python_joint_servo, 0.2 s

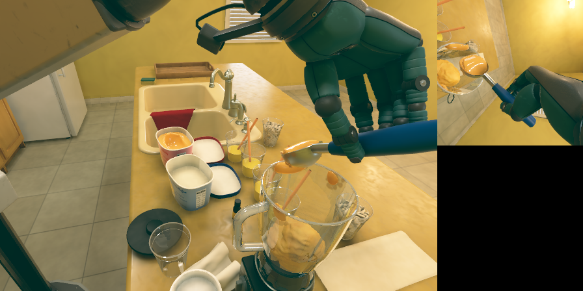R joints -21 115 301 4 -66 -53, 849 316 1358, 51 -25 -82, 45 89 1, 17, tips 16 29 122, 21 61 122, 4 60 123, -11 56 119, -27 57 107. Torso joints 701. Camera 818 62 1480, -40 74 -54, 87 49 3
arm.servo_j([-0.375, 2.007, 0.301, 0.073, -1.150, -0.932])
arm.gripper.move(0.017)
arm.move_thumb(0.016, 0.029, 0.122)
arm.move_index(0.021, 0.061, 0.122)
arm.move_middle(0.004, 0.060, 0.123)
arm.move_ring(-0.011, 0.056, 0.119)
arm.move_little(-0.027, 0.057, 0.107)
torso.move(0.701)

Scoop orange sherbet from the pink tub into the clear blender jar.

arm.servo_j([-0.362, 2.003, 0.313, 0.128, -1.194, -0.865])
arm.gripper.move(0.002)
arm.move_thumb(0.016, 0.062, 0.107)
arm.move_index(0.020, 0.042, 0.116)
arm.move_middle(0.005, 0.051, 0.119)
arm.move_ring(-0.011, 0.048, 0.116)
